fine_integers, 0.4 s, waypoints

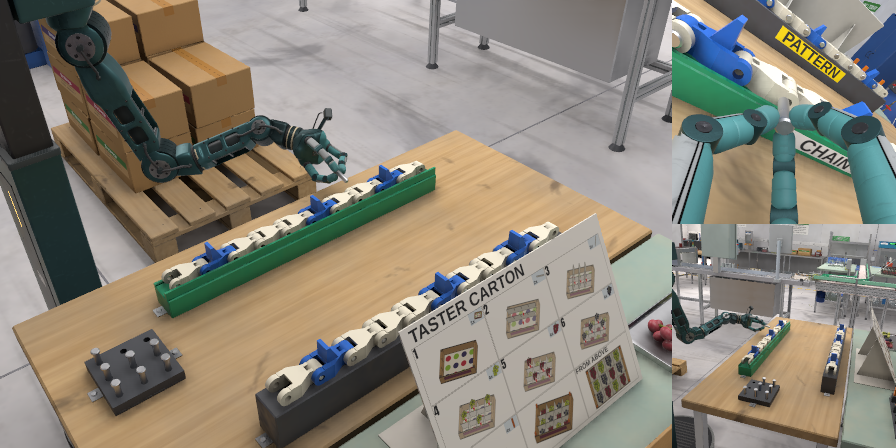R 441 -418 76, -11 -99 -8, -99 11 9, 10, tips 0 -13 152, 12 7 152, -11 6 152. Base. Camera -378 -1499 921, 48 64 -59, 78 -62 -4
44108,-41790,7589,12277,-12500,10227,973,0,-1306,15175,1174,678,15236,-1115,644,15200,0,0,0

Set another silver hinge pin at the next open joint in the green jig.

48476,-42547,5882,12736,-10903,10553,0,0,-155,14581,-439,-272,14224,385,-156,14300,0,0,-3
